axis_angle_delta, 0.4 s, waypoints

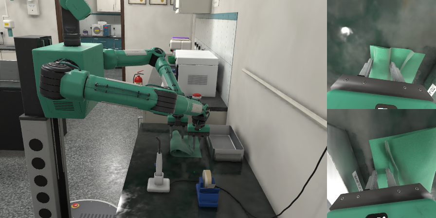R 642 97 775, 0 -2 -100, -100 -1 0, 26. L 536 208 782, 0 0 -100, 100 1 0, 51. Base. Camera 495 -1203 1421, -3 95 -32, 100 4 3

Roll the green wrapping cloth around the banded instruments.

right position: 0.0 0.0 -0.7; rotation: 0.81 0.55 -0.21 0.3
left position: 0.0 0.0 -0.1; rotation: 0.68 0.58 -0.45 0.4; gripper: 4.6
base: 0.0 0.0 0.0
